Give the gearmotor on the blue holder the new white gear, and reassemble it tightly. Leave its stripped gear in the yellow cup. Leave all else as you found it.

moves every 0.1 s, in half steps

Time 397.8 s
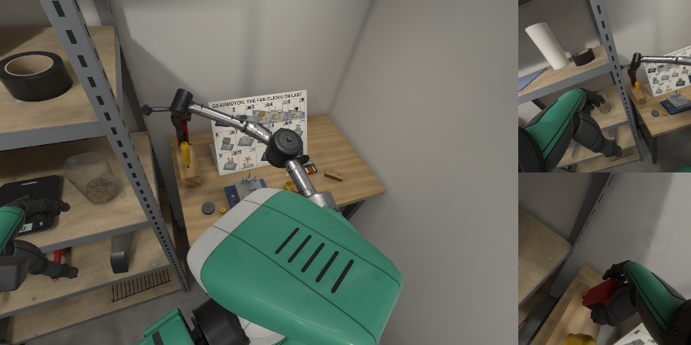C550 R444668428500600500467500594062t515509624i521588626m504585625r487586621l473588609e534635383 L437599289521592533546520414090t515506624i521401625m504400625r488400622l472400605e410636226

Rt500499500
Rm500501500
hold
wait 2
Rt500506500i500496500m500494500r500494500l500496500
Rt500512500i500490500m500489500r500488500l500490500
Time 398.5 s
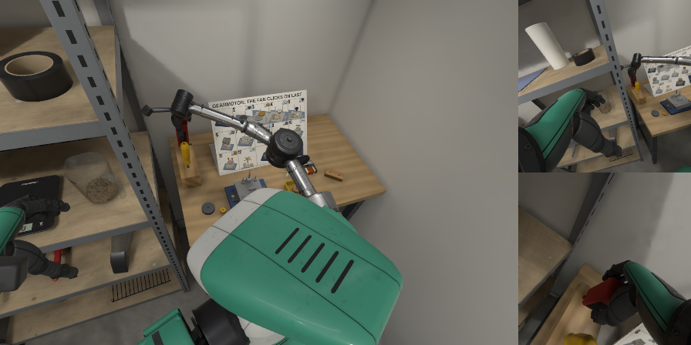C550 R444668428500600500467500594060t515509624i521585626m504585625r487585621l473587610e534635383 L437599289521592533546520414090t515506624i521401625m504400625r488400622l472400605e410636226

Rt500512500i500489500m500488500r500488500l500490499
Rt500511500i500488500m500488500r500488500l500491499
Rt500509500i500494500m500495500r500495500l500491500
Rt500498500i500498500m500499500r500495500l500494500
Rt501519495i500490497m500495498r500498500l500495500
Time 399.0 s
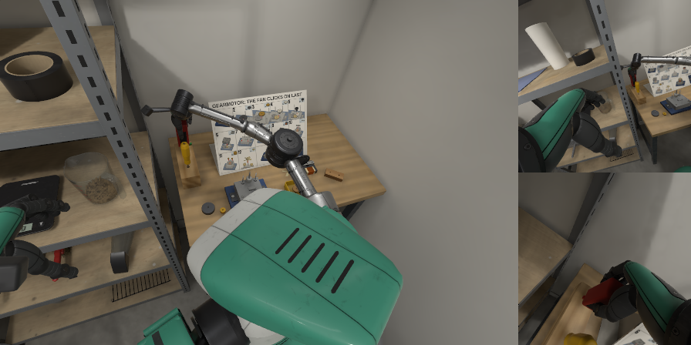C550 R444668428500600500467500594039t515519625i521573626m504573626r487572622l473571609e534635383 L437599289521592533546520414090t515506624i521401625m504400625r488400622l472400605e410636226

Rt504539485i500479493m500489496r500496499
Rt506553474i499471489m501485494r501493498
Rt505550475
Rt505550474i499469489m501483494l500498500
hold
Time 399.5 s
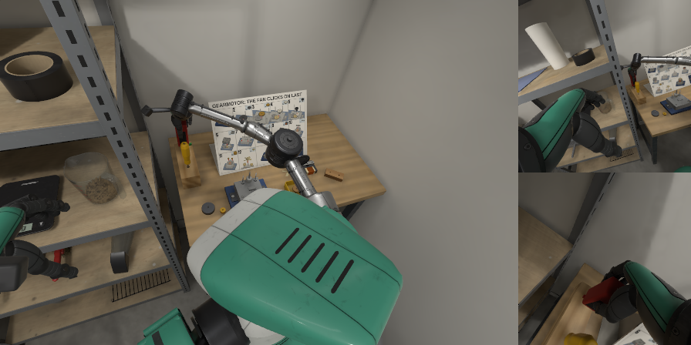C550 R444668428500600500467500594035t517523624i519573625m504572625r487571621l473569609e534635383 L437599289521592533546520414090t515506624i521401625m504400625r488400622l472400605e410636226

Ri501468489
Rt503547477i501469490
Rt501543481i500472491m501485495r501494499
R500484500t500537485i498476493m500486496r500495499
R500460500t499533488i499478494m500488497r500496499
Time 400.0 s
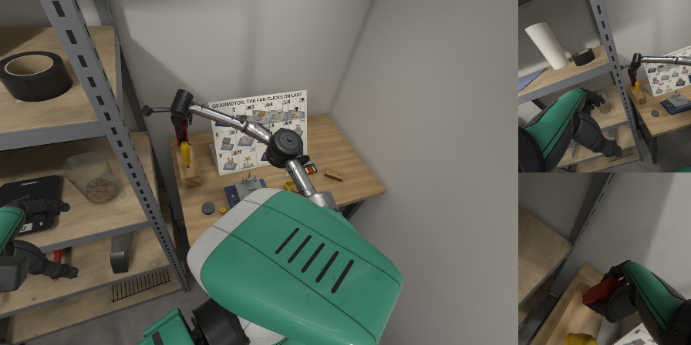C550 R444668428500600499467500594035t517522624i521573626m504573625r487571621l473568609e534635383 L437599289521592533546520414090t515506624i521401625m504400625r488400622l472400605e410636226

R499436499t498530490i500480495m500489497
R500424497t498529491
R504422496t499528491i500481495r501496499
R513428494t501535488i499479494m500488496
R536444486t502538486i499478494m500488496r501495499e534470504
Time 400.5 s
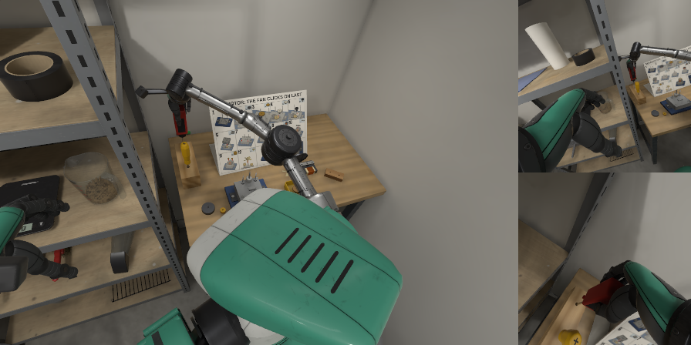C550 R445650427500600499467500594036t515521624i521572626m504572626r487571621l473568609e531628379 L437599289521592533546520414090t515506624i521401625m504400625r488400622l472400605e410635226

R569460472501498499500t503542483i499476493m500486496
R593476459t503543482i499475492m501486495r501494499
R599482448500498500500
R592486435t503542483
R580490422499496499500e583500514
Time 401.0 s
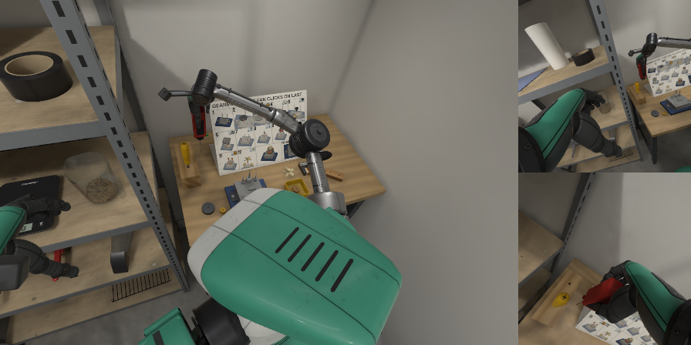C550 R465644416499600501466499594036t515521624i520572626m504572626r487571622l473568609e554626386 L438599289521592533546520414090t515506624i521401625m504400625r488400622l472400605e410636227

R568494411t502541484i500476493e568496506
R561496404499496499500e555494501
R557498402t502539485i500477493m500487496e544500501
R556498401e537498499
R554498402497498497500t502537486i499479494m500488496e536482492
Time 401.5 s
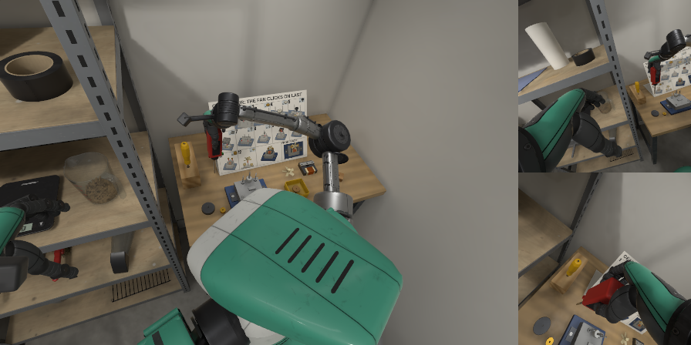C550 R480644392499600501463499593036t515521624i522572626m504572626r488571622l473568609e568626387 L437599289521592533546520414090t515506624i521401625m504400625r488400622l472400605e410636226

R553498403497496497500e540468485
R546498417e538466482
R534500436e525474486
R520500463e512486492
R509498483e506494497
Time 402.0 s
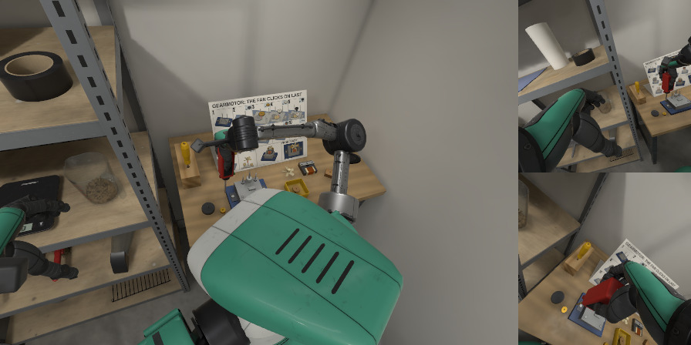C550 R490644374500600500462500592036t515521624i522572626m504572626r488571622l473568609e575619383 L437599289521592533546520414090t515506624i521401625m504400625r488400622l472400605e410635227

Re501498499
hold
hold
B499500497
B497499486
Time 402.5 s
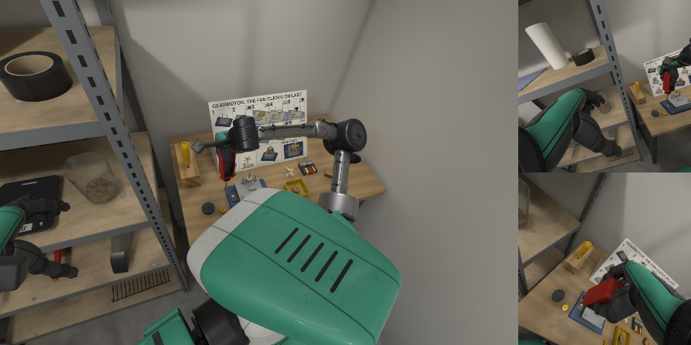C550 R491644373500600499462501592036t515521624i522572626m504572626r488571622l473568609e576619383 L437599289521592533546520413090t515506624i521401625m504400625r488400622l472400605e410636227

B494497470
B490496454
Rt503536487 B487495441
B486494432
B485494427
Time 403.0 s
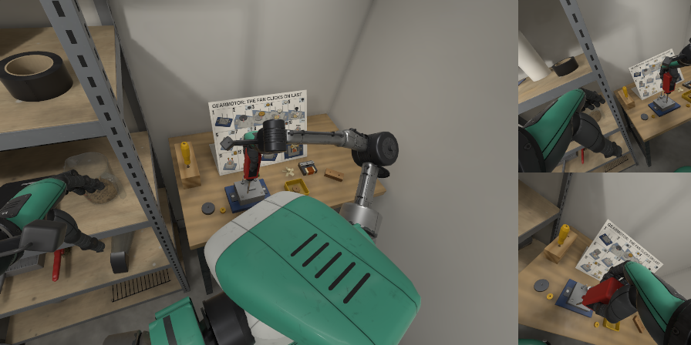C550 R513644376500600499478501598036t515521624i522572626m504572626r488571622l473568609e599619371 L446599302526592529531520407090t515506624i521401625m504400625r488400622l472400605e408636245

B484494426
B485494429
B487494437
B489495448
B491497462
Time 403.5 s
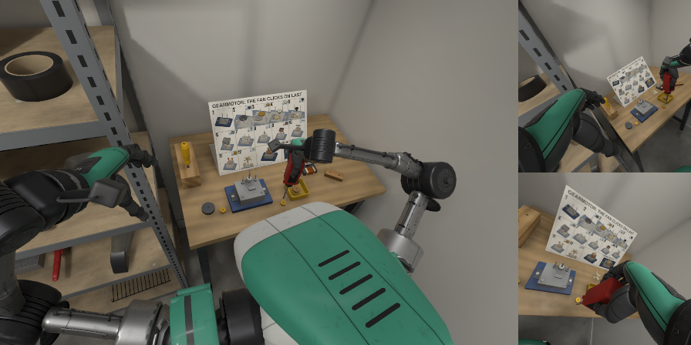C550 R544644372500600499501501600036t516521624i522572626m504572626r488571622l473568609e626619348 L462599316532592522508520402090t515506624i521401625m504400625r488400622l472400605e412636270

B495498478
R494498500
hold
hold
hold
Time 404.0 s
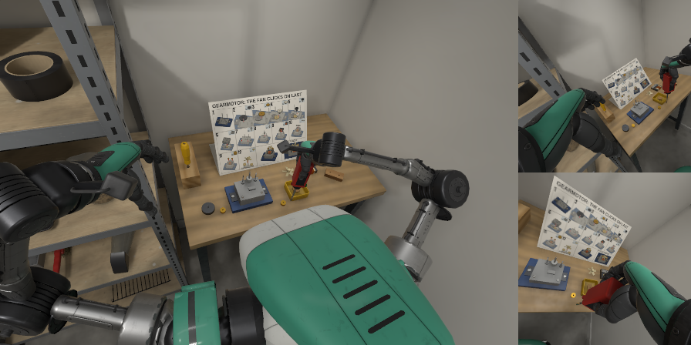C550 R549644371500600499505501600036t516521624i522572626m504572626r488571622l473568609e630619343 L464599318533592520504520402090t515506624i521401625m504400625r488400622l472400605e413636274

hold
R498494491503492500500
R494492487504482502500 L501502501
R488490481507474505500 L516514515496506496500
R487488477508468506500 L537530531493512490500
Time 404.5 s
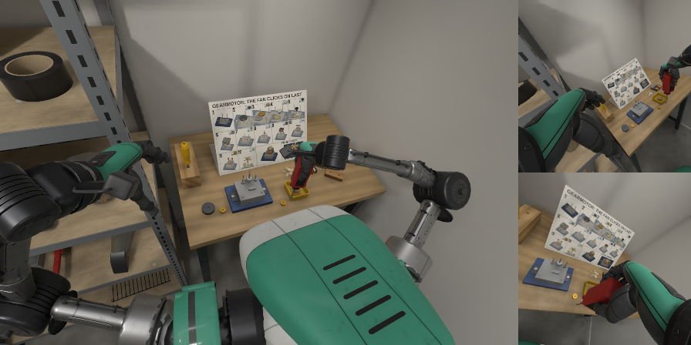C550 R547643369498600502494498600036t516521624i522572626m504572626r488571622l473568609e632620343 L466600319534592519503519402090t515506624i521401625m504400625r488400622l472400605e413636274

R486486475510464505500 L556544549491518484500
R487488477510464505500 L565554560489522483500
R486488475510464505500 L571558566487524480500
R486486475508464506500 L573560566487524480500
R486486475508464506500 L573562566487524480500
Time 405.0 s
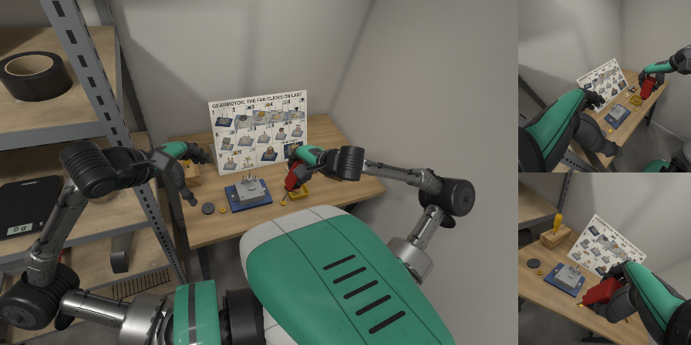C550 R543640363492599509463489592036t516521624i522572626m504572626r488571622l473568609e637624341 L483614333550587502487510401090t515506624i521401625m504400625r488400622l472400605e412642279

R487486477508464506500e520512487 L573562566488524478500
R486488475510464505500e522512485 L573562566488524478500e512528546
R486486475510464505500 L573560566488522478500
R486488475508464506500 L573560566487522480500
R487488477508464506500 L575562567487524480500
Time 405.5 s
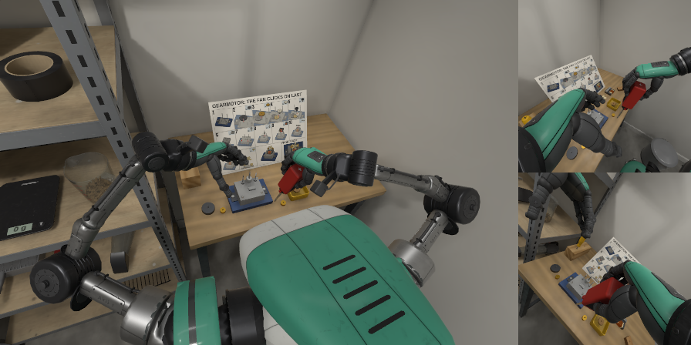C550 R539637357484598513437479575036t516521624i522572626m504572626r488571622l473568609e641628338 L502629349563575480467502405090t515506624i521401625m504400625r488400622l472400605e416650293

R487488477510464508500 L575564564488524478500
R487486477511464506500 L575564556490522480500
R487488477510466505500 L571560530494514487500
R488488478507470505500 L562556503497506494500
R489490483504476504500 L550544484
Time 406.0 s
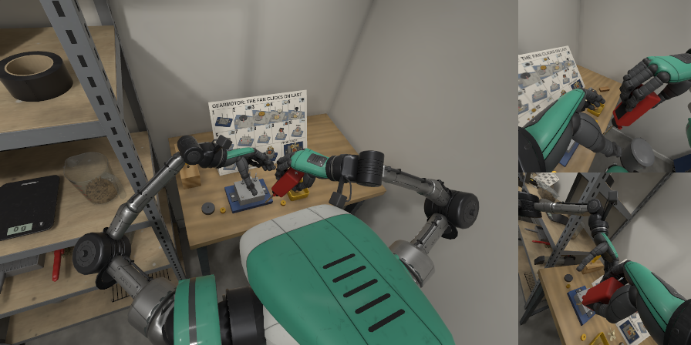C550 R535635352475596515419471550036t516521624i522572626m504572626r488571622l473568609e644632337 L521644358567564464453500412090t515506624i521401625m504400625r488400622l472400605e423661306

R494492487503484503500 L539534481
R497496494501492501500 L532530484e499504496
R499498499 L528526486
L517516489
hold
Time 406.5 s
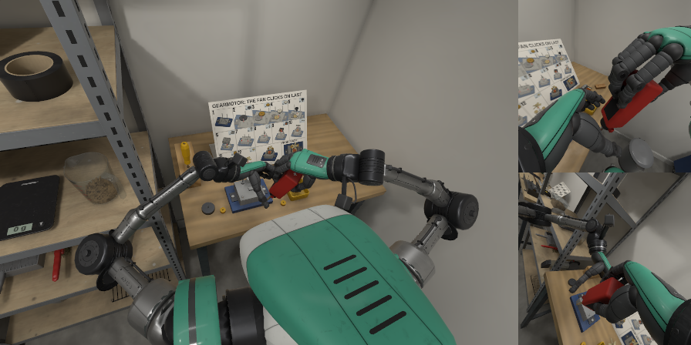C550 R534634350473595514415469543036t516521624i522572626m504572626r488571622l473568609e644633337 L529652354568564464453500412090t515506624i521401625m504400625r488400622l472400605e424663306

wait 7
R501498499
hold
hold
hold
L506492500494494503500
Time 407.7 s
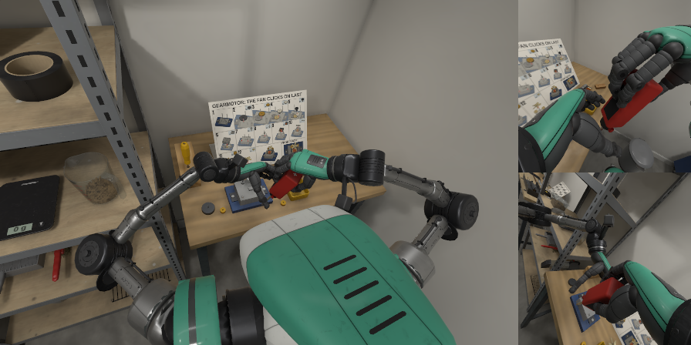C550 R534634350473595514415469544036t516521624i522572626m504572626r488571622l473568609e644633337 L529652354568564464453500412090t515506624i521401625m504400625r488400622l472400605e424663306

L511484501488488505500
R501496499 L514482501487486506500
L513486499487490506500
L507492499493494504500
Rt503537487i498479494r501494498 L501496499
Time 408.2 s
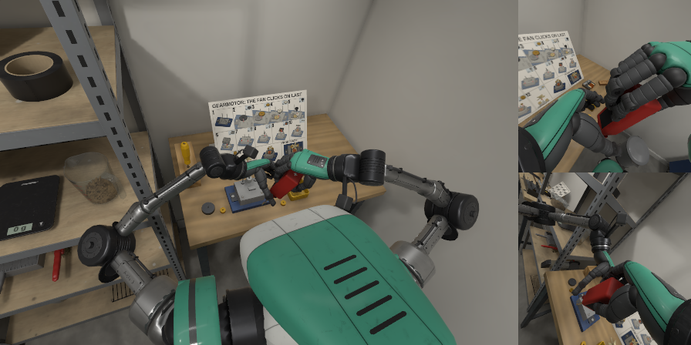C550 R534634350473595514415469544036t516521624i522572626m504572626r488571622l473568609e645633337 L531649355568564464462489408090t515506624i521401625m504400625r488400622l472400605e426658310

hold
hold
Lt501493500m500507500
Rt501538486 Lt503481501m500515500
Lt502481500m499512501
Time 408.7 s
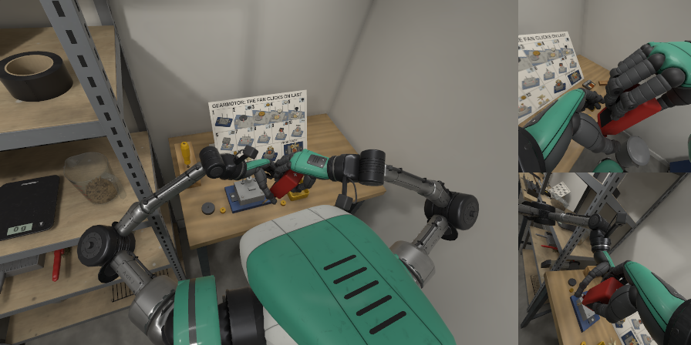C550 R534634350473595514415469544036t517521624i520572626m504571625r488570621l473568609e645633337 L531648355568564464462490408074t517494625i521401625m504410625r488400622l472400605e425658310

Lt502485499m499510501
Lt501492499m500509501
Lt501495500m500510501
Lt501494500m500510500
Lt501492500m500511500
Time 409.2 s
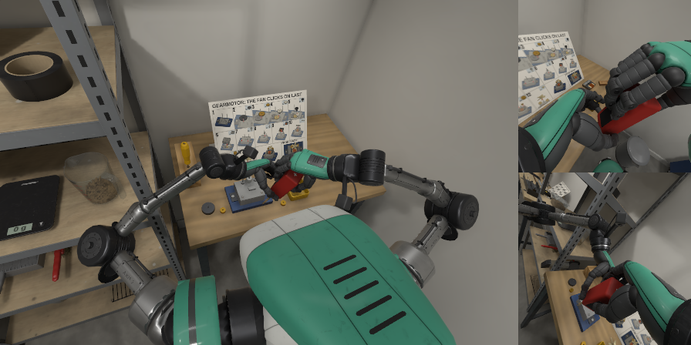C550 R534634350473595514415469544036t517521624i520572626m504571625r488570621l473568609e645633337 L531648355568564464462490408061t518486625i521401625m503420627r488400622l472400605e425658310

Lt501490499m500511499
hold
Rt500538486m501489497 Lm500506499
hold
Lt501494499m500504499
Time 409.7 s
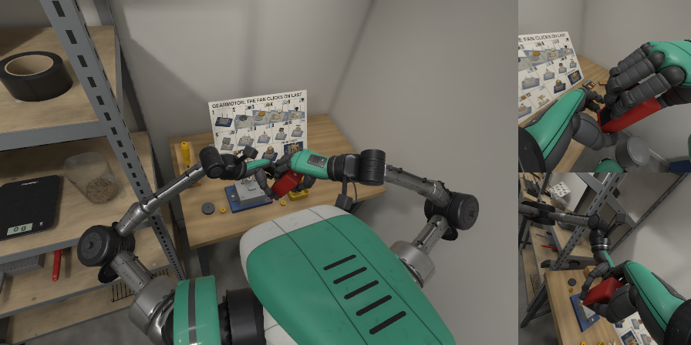C550 R534634350473595515415469544036t516521624i520572626m504572626r488571621l473568609e645633337 L531648354568564464462490408055t518483625i521401625m503427627r488400622l472400605e425658310

Lt500498500m500501500
Rt501537487r501495499 Lt500501500i500499500m500499500r500499500
Lt500501500i500498500m500498500r500498500l500499499
L499498501t500502500i500497500m500497500r500497500l500498499
L487486506506506497500t500502500i500497500m500497500r500497500l500497498
L473474511512512495500t500507500i500496499m500493499r500495500l499494497
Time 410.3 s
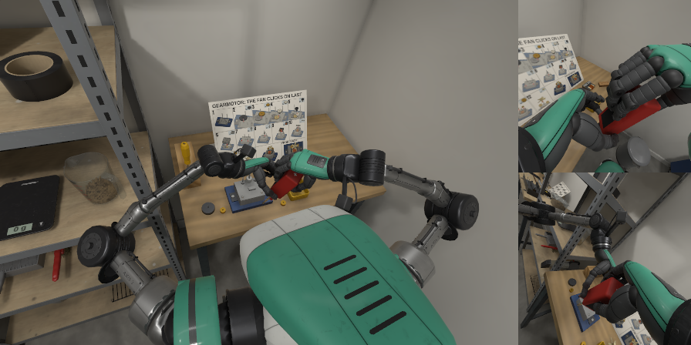C550 R534634350473595515415469544036t516521624i520572626m504572626r488571621l473568609e644633337 L530647355568564464459493409062t518487625i521397625m503424627r487397622l472400604e425658309

L461464519513512494500t498516499m501485498l500496498
R499498501500502500500 L455458519512510495500t498518500m501477498
R490498509499508499500 L440446506508502500500t498513500m501482499
R479498519496518496500 L428438487508492506500
R466498528492526494500 L422438462509484513500t499501500
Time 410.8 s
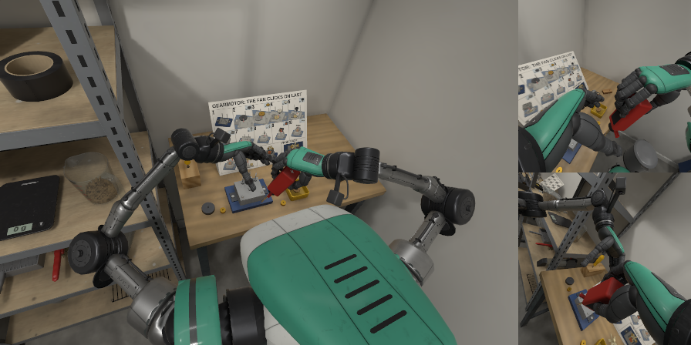C550 R531634353476596514419472551036t516521624i520572626m505572626r488571621l473568609e642631339 L515634357567568470458501409093t516505625i521394624m504401625r487393622l472396602e423656306

R459500535490532492500e443458530 L423442443511480517500
R456500538489534491500e436454528 L424442434512478519500e465458429
R456500540489536491500t500536487i500480494 L424444434513476520500e471456426
R456498540490536492500 L427442434513476520500
R457500542492536491500 L427444434510478520500i500501501r500501500
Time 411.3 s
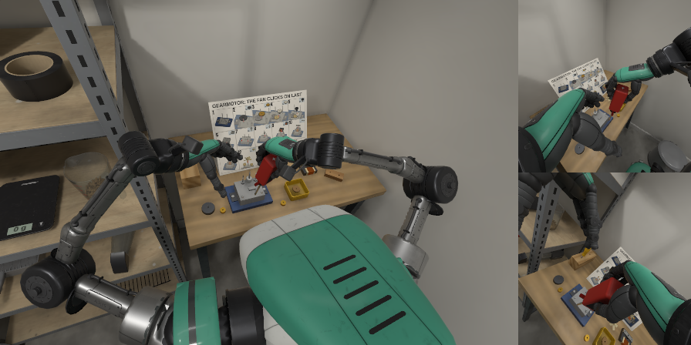C550 R521635363487599510437484576036t515521624i521572626m505572626r488571621l473568609e625620347 L495620342559581491477506403093t515506625i521394624m504400625r487393622l472396602e414646288

R457500542492536491500 L427444434510478520500i500503501r500502500l500501501
R457500542489536491500 L425444436513478520500i500503501r500503500l500502501
R456500540489536491500t502537486r500494498 L425446436513478520500i500504501r500504500l500503502
R457502539490536492500 L428446436510478520500i500504501r500504500l500503502
R462504535490536492500 L429446437510478520500i500503500r500504500
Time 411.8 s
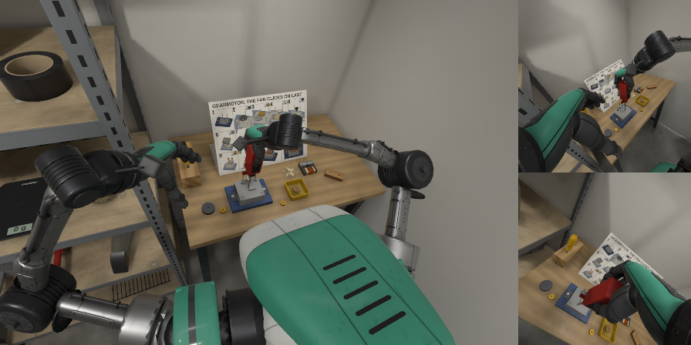C550 R510636374497600503464496593036t515521624i521572626m505572626r488571621l473568609e605613350 L475606326543589511496514401090t515506625i521400626m504400625r488398622l472399604e412640276

R469510531490532492500 L435450443511480517500r500502500
R476532524495522494500e457496501 L450462457508484515500
R484554518e483510508 L467474470505490512500e503484492
R492558510e499518511 L485486487503494506500e502490496
R498546504e505514509 L496494496
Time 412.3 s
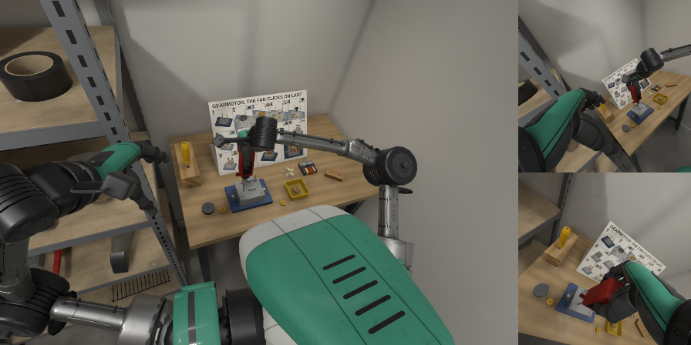C550 R505647379501600499476501597036t515521624i521572626m505572626r487571621l473568609e596613352 L464599318534592521505520402090t515506625i521401625m504400625r488400622l472401605e413636273

R501526499e505510506
Re503506503
hold
hold
hold
L501498499
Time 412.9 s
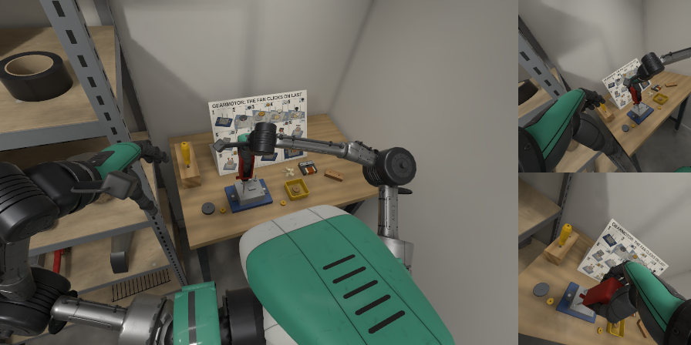C550 R505649379501600499476501597036t515521624i521572626m505572626r487571621l473568609e596614353 L465599318533592521505520402090t515506625i521401625m504400625r488400622l472401605e413636274

hold
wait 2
R501508499499500501500
R501516499
R501518499499500501500
R501514499
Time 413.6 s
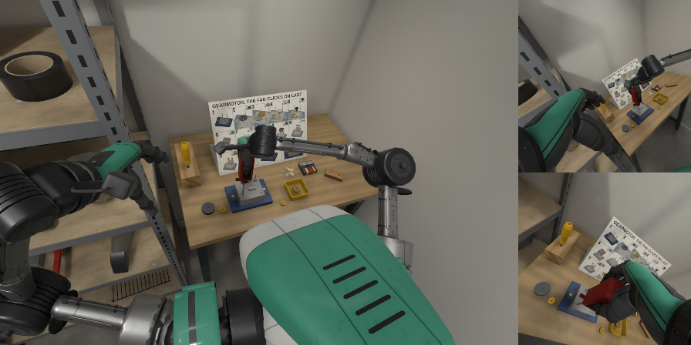C550 R505652379500600499476501597036t515521624i521572626m505572626r487571621l473568609e597616353 L465599318533592521505520402090t515506625i521401625m504400625r488400622l472401605e413636274

R501514499
R500516500
R500522500
R500530500t503538486i499479494m500488496r501495499
R501530501t504540485i499478494
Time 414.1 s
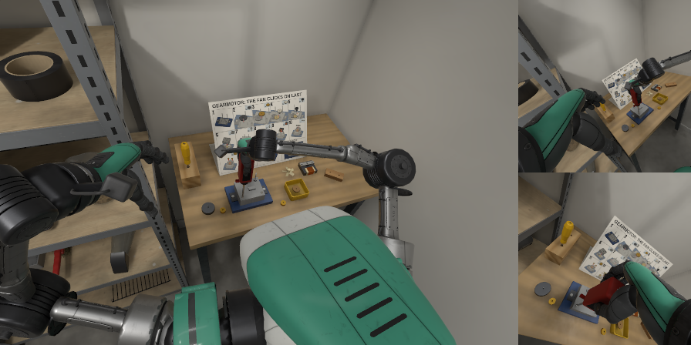C550 R505654378499600500476500597036t515521624i521571625m505572625r487571621l473568609e597617354 L465599318533592521505520402090t515506625i521401625m504400625r488400622l472401605e413636274

R501530501t505542483i499476492m500487495r500496500
Rt505544482i500475492m500486496
Rt504544481i500474492
Rt504547479i500473491m500486496r501494499
hold
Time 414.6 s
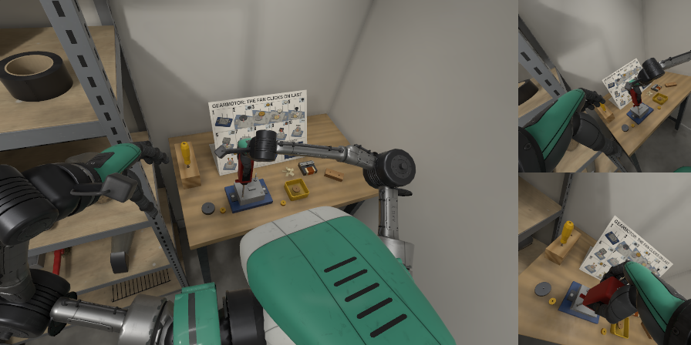C550 R505654378499600500476500597035t516521624i522572625m504572625r487570621l473568609e597617354 L465599318533592521505520402090t515506625i521401625m504400625r488400622l472401605e413636274

hold
Rt504545480
hold
Rt504544481i498474492
hold
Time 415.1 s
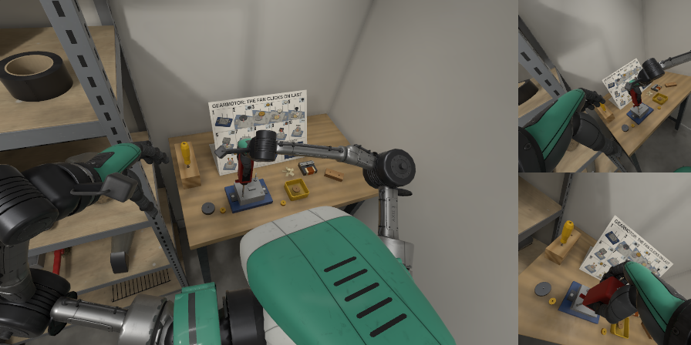C550 R505654378499600500476500597035t516521624i522571626m504572625r487570621l473568609e597617354 L465599318533592521505520402090t515506625i521401625m504400625r488400622l472401605e413636274

hold
Rt504543482i498475492m500486496
hold
hold
hold
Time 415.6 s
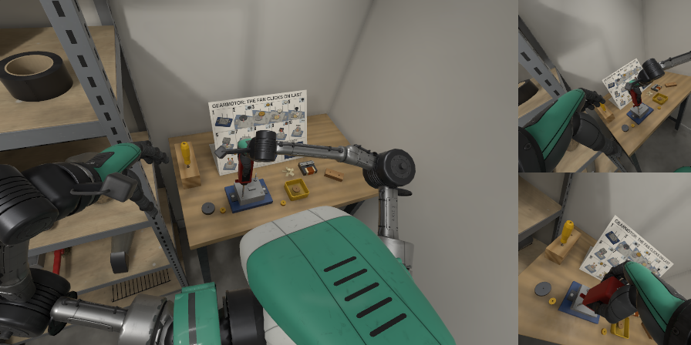C550 R505654378499600500476500597035t517522624i520572625m503571625r487570621l473568609e597617354 L465599318533592521505520402090t515506625i521401625m504400625r488400622l472401605e413636274

hold
hold
hold
hold
hold
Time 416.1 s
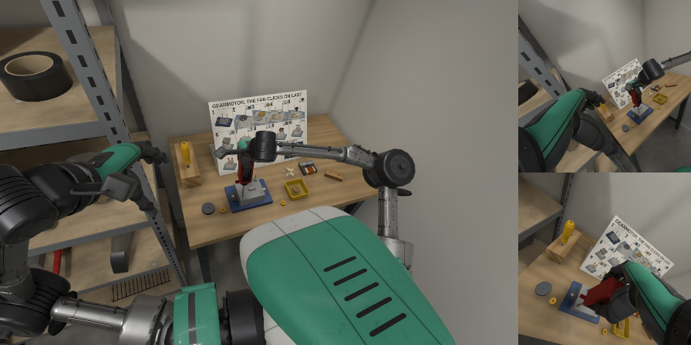C550 R505655378499600500475500597035t512521624i521571625m504572625r487572622l473568609e597617354 L465599318533592521505520402090t515506625i521401625m504400625r488400622l472401605e413636274

hold
R506510503t513543484i499479493m500486496r500493498
R507498505497502497500t515541486i499482494r500494498e499492496
R506496503499490499500t514539487i499483494m500487496e510500499
R504498502500476500500t514537489i499484495m499488497r501495499
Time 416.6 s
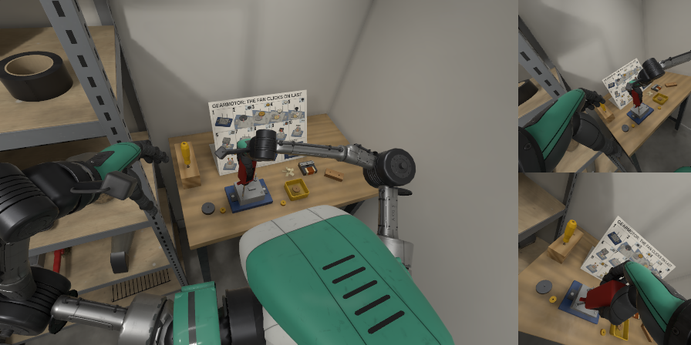C550 R505655378500600499471501596035t504520623i521567625m505572625r487574622l473568609e598617354 L464599318533592521505520402090t515506625i521401625m504400625r488400622l472401605e413636274

R503498500500466500500t513536489
R501498499499464499500t510535489m499489497
R500498497500468500500t507536488i499481494e518510502
R500496497500474500500t504538487i500479493m500488496r501496499
R500484497t504541485i500477493m501487496
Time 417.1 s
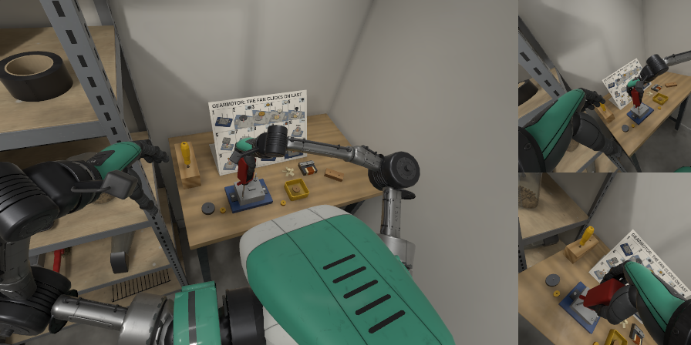C550 R506655378500600499445501583036t510520624i521570625m504572626r487573622l473568609e604621355 L465599318533592521505520402090t515506625i521401625m504400625r488400622l472401605e413636274

R503470500t504542484i499476492
R510468502500504500500t504541484i498477492
R520476507500512500500t504541485
R538488514500522500500t504540485
R551494521500530500500
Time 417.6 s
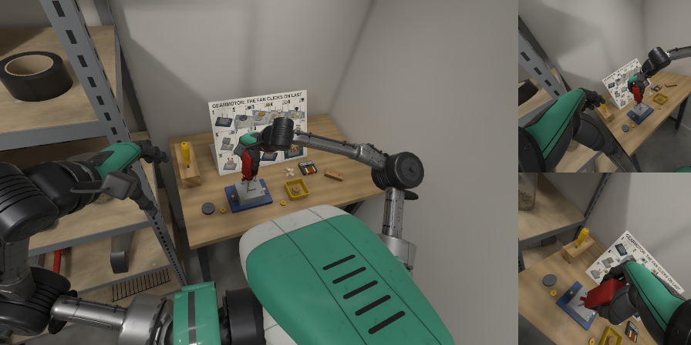C550 R510649380500600498450501586035t506521623i521569625m505573626r487574622l473568609e606619354 L464599318533592521505520402090t515506625i521401625m504400625r488400622l472401605e413636274

R560498524500536500500t505539486i500478493e530492489
R558498523500536500500e533490486
R549496518500530500500
R536498513500520497500t507538487i499480493
R518498508500510497500t507537488i498481494r501495499
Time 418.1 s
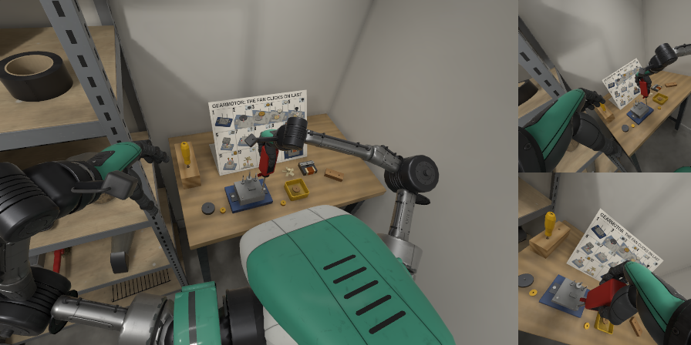C550 R523649385499600498475501597035t504521623i522568625m505573626r488575622l473568609e613618351 L465599318533592521505520402090t515506625i521401625m504400625r488400622l472401605e413636274

R506498503t506536488
R500498500500502500500m500487496
hold
Rt507535489i499482494
hold
hold
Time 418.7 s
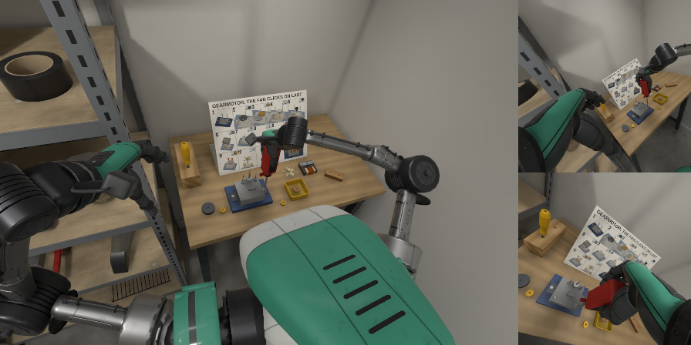C550 R524649385500600498477502597035t504520623i521568625m505573626r488575622l473568609e613618351 L465599318533592521505520402090t515506625i521401625m504400625r488400622l472401605e413636274

R496504496503500500500
R490512492507500502500
R492516494
R496512496
R499510499
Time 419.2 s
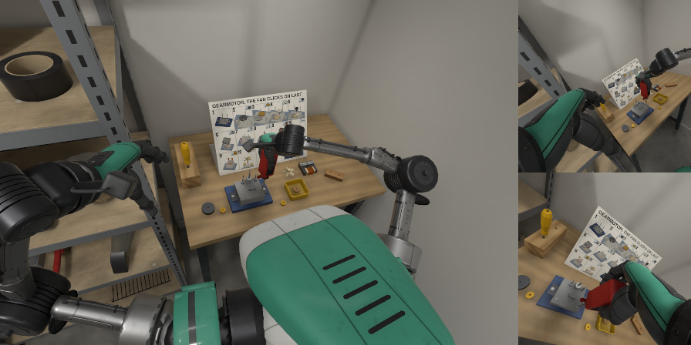C550 R522652384499600501477498597035t504520623i521568625m505573626r488575622l473568609e613619352 L465599318533592521505520402090t515506625i521401625m504400625r488400622l472401605e413636274

R500510500
R501512499
R501514499
R501522499
R500528500500500500500t507536489i499481494
